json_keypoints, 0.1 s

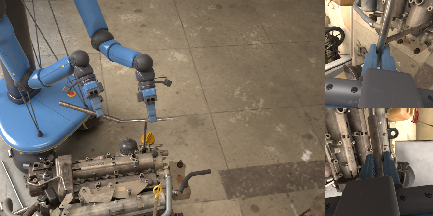R 564 -183 758, 73 -37 -57, 46 -35 82, 18. L 731 -61 733, 56 -44 -70, -47 52 -71, 10. Camera 1312 -1046 2103, -32 58 -75, 82 56 8
{"right": {"points": [475.8, -138.1, 826.9, 554.8, -175.9, 742.7, 572.3, -189.4, 773.9]}, "left": {"points": [663.6, -8.9, 816.8, 723.9, -53.3, 721.8, 738.4, -69.3, 743.3]}}

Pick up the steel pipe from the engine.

{"right": {"points": [477.3, -138.1, 825.9, 560.5, -179.2, 749.2, 569.7, -186.2, 765.5]}, "left": {"points": [663.2, -9.0, 817.4, 725.9, -56.2, 726.0, 735.5, -66.7, 740.3]}}
